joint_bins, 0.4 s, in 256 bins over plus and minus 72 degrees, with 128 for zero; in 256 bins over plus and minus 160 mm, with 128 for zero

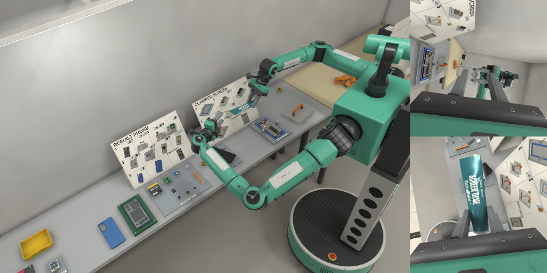R joints 90 9 -80 91 -93 70 8, 568 171 292, 12 48 -87, 97 -26 -1, 34. L joints 33 57 -23 85 -33 71 -168, 619 351 289, 21 -98 0, 0 0 100, 41. Torso joints 646. Base. Camera -225 1181 1357, 54 -45 -71, -71 -70 -9

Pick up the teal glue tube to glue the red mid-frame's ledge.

128 127 128 126 128 128 127 64 128 128 128 128 128 128 128 94 128 128 128 128
